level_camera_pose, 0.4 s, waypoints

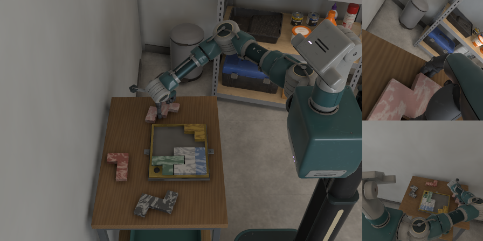R -86 1222 1199, 0 100 0, 21 0 98, 85, tips 15 -2 124, 24 96 126, 6 98 125, -10 40 66, -21 39 60. Base. Camera 1241, -1 74 68, 100 1 0
R478805550500600500521500598085t500500500i500500500m500500500r500500500l500500500 B500500500

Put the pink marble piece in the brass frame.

R479806550500600500521500598074t499503500i500495500m500491500l499500499
